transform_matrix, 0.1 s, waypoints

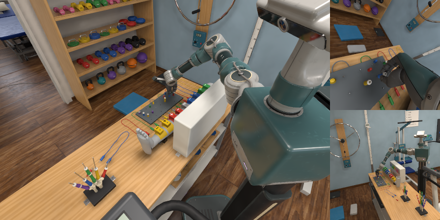R 252 -715 833, 0 0 -100, -16 -99 0, 5, tips 15 36 124, 21 55 126, 4 55 125, -13 49 122, -28 51 109. Base. Camera 340 265 1577, -4 -73 -68, -100 6 -1
matrix: 0.987 -0.160 -0.002 0.252 -0.160 -0.987 0.001 -0.715 -0.002 0.000 -1.000 0.833; gripper: 0.005; thumb: 0.015 0.036 0.124; index: 0.021 0.055 0.126; middle: 0.004 0.055 0.125; ring: -0.013 0.049 0.122; little: -0.028 0.051 0.109
base: 0.000 0.000 0.000

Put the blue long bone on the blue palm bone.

matrix: 0.986 -0.165 -0.001 0.264 -0.165 -0.986 0.001 -0.696 -0.002 -0.001 -1.000 0.860; gripper: 0.000; thumb: 0.016 0.045 0.120; index: 0.020 0.048 0.124; middle: 0.005 0.051 0.124
